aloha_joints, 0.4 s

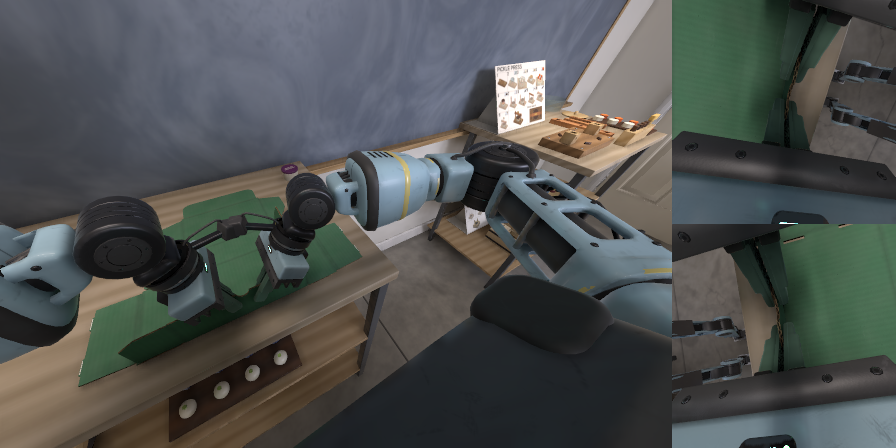R joints 113 38 -91 113 96 -55 -17, 451 -29 49, 1 56 -83, 100 -1 0, 3. L joints 113 27 -85 108 90 -79 -10, 452 20 54, 0 -27 -96, -100 1 0, 3. Torso joints 404. Base. Camera 186 -41 430, 64 -37 -68, -50 -87 0
[1.970, 0.463, -1.479, 1.882, 1.572, -1.377, -0.169, 0.02, 1.980, 0.667, -1.590, 1.980, 1.671, -0.965, -0.299, 0.02, 0.404, 0.000, 0.000, 0.000]

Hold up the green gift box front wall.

[1.974, 0.470, -1.473, 1.882, 1.580, -1.384, -0.175, 0.22, 1.978, 0.665, -1.589, 1.978, 1.679, -0.968, -0.304, 0.00, 0.404, 0.000, 0.000, 0.000]
